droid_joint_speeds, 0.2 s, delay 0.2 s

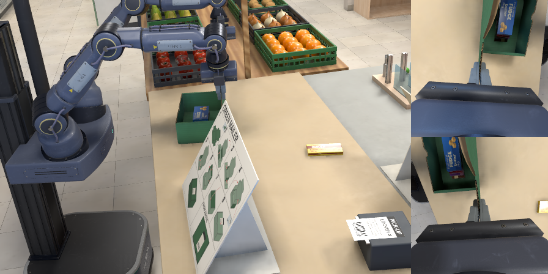R joints -13 47 -21 46 14 88 -92, 619 -165 190, 1 31 -95, 100 0 1, 2. L joints -8 46 -8 46 3 88 -87, 618 161 190, 1 -31 -95, -100 0 -1, 2. Torso joints 406. Base. Camera 689 -1698 859, -8 88 -47, 100 4 -9

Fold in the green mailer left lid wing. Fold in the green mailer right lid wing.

[-0.20, -0.19, -0.27, 0.43, 0.13, -0.33, 0.40, 0.97, -0.17, -0.20, -0.26, 0.42, 0.15, -0.34, 0.39, 0.97, 0.006, 0.000, 0.000, 0.00]
